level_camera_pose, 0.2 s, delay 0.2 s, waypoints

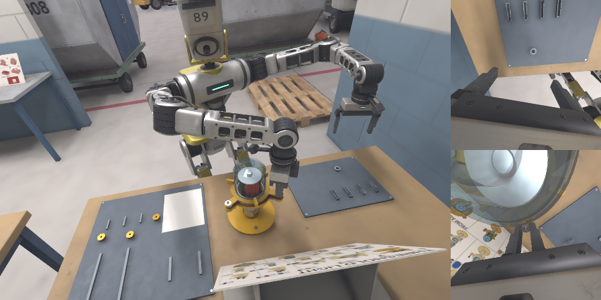R 112 523 438, 0 100 0, 32 0 95, 17. L 423 498 681, 0 100 0, -99 0 15, 110. Base. Camera 676, -6 63 78, 100 10 0
R528631360500600500532500595017 L606625420500600500401500515110 B500500500

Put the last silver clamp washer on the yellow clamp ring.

R528632360500600500532500595035 L606624420500600500401500516110
